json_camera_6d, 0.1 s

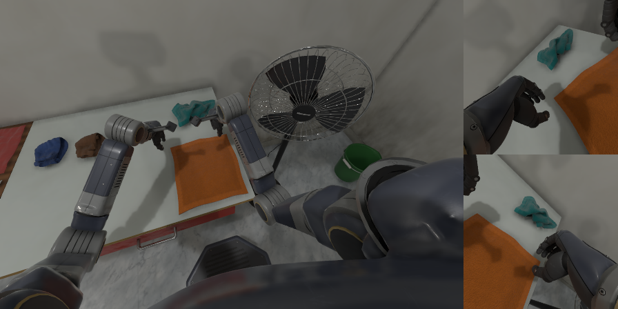R -58 -99 701, 0 54 84, -39 -77 50, 26, tips 15 26 125, 21 67 126, 4 67 125, -13 68 122, -28 70 109. L -271 -44 665, 0 54 84, 19 82 -53, 26, tips 15 -26 125, 21 -67 126, 4 -67 125, -13 -68 121, -28 -70 109. Base. Head -17 57. Camera 1432, 0 -55 -84
{"right": {"position": [-0.058, -0.099, 0.701], "rotation": [-0.920, 0.329, -0.213, -0.392, -0.773, 0.499], "gripper": 0.026, "thumb": [0.015, 0.026, 0.125], "index": [0.021, 0.067, 0.126], "middle": [0.004, 0.067, 0.125], "ring": [-0.013, 0.068, 0.122], "little": [-0.028, 0.070, 0.109]}, "left": {"position": [-0.271, -0.044, 0.665], "rotation": [0.981, -0.161, 0.106, 0.193, 0.824, -0.533], "gripper": 0.026, "thumb": [0.015, -0.026, 0.125], "index": [0.021, -0.067, 0.126], "middle": [0.004, -0.067, 0.125], "ring": [-0.013, -0.068, 0.121], "little": [-0.028, -0.070, 0.109]}, "base": [0.000, 0.000, 0.000], "head": [-0.298, 0.994]}

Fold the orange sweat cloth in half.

{"right": {"position": [-0.061, -0.099, 0.703], "rotation": [-0.920, 0.331, -0.210, -0.392, -0.772, 0.501], "gripper": 0.026, "thumb": [0.015, 0.026, 0.125], "index": [0.021, 0.068, 0.126], "middle": [0.004, 0.067, 0.125], "ring": [-0.013, 0.068, 0.122], "little": [-0.028, 0.070, 0.109]}, "left": {"position": [-0.273, -0.044, 0.666], "rotation": [0.981, -0.163, 0.102, 0.193, 0.823, -0.534], "gripper": 0.026, "thumb": [0.015, -0.026, 0.125], "index": [0.021, -0.067, 0.126], "middle": [0.004, -0.067, 0.126], "ring": [-0.013, -0.068, 0.121], "little": [-0.028, -0.070, 0.109]}, "base": [0.000, 0.000, 0.000], "head": [-0.297, 0.994]}
